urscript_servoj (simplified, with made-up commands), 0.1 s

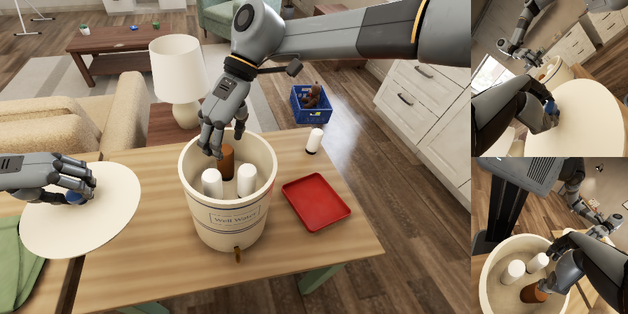R joints 109 40 -108 79 -22 76 75, 464 46 334, 0 0 -100, -80 61 0, 52, tips 17 12 124, 27 81 125, 6 81 125, -13 40 67. L joints -29 51 36 116 -67 85 107, 344 334 290, 19 -25 -95, -34 89 -30, 25, tips 17 -27 123, 25 -68 125, 6 -68 125, -14 -62 121. Torso joints 647. Camera 128 6 679, 65 4 -76, 7 -100 0
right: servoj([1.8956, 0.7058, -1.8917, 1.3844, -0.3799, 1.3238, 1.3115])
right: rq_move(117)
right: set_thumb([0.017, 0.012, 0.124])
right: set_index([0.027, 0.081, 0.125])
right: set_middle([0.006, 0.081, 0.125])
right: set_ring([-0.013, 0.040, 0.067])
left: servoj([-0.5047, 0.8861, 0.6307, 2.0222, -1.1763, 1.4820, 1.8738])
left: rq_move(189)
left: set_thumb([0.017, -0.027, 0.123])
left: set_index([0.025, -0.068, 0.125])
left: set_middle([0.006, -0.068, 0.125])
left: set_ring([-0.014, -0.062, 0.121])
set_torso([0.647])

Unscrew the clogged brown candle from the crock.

right: servoj([1.8835, 0.6544, -1.9244, 1.3081, -0.3536, 1.3290, 1.2771])
left: servoj([-0.5045, 0.8883, 0.6348, 2.0235, -1.1730, 1.4833, 1.8772])
left: rq_move(228)
left: set_thumb([0.022, -0.054, 0.114])
left: set_index([0.023, -0.047, 0.118])
left: set_middle([0.006, -0.057, 0.121])
